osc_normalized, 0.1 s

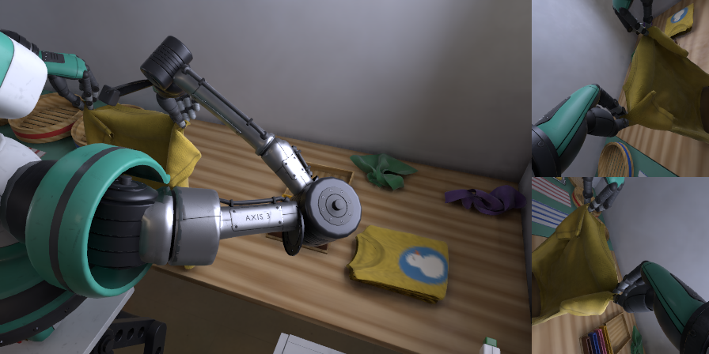R 344 -110 1232, 22 -6 -97, 70 70 11, 0, tips 14 42 125, 21 53 126, 2 50 126, -13 47 122, -27 49 109. L 345 126 1230, 22 5 -97, -66 74 -11, 0, tips 16 -39 125, 22 -53 126, 7 -52 127, -12 -47 121, -28 -49 109. Base. Camera -257 -536 1680, 71 29 -65, 35 -94 -3

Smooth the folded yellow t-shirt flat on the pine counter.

[0.058, 0.000, -0.056, 0.010, 0.002, -0.025, 1.00, 0.000, 0.000, 0.000, 0.000, 0.000, 0.000, 0.000, 0.000, 0.000, 0.000, 0.000, 0.000, 0.000, 0.000, 0.000, 0.056, -0.001, -0.057, -0.012, -0.004, 0.017, 1.00, 0.000, 0.000, 0.000, 0.000, 0.000, 0.000, 0.000, 0.000, 0.000, 0.000, 0.000, 0.000, 0.000, 0.000, 0.000, 0.000, 0.000, 0.000]
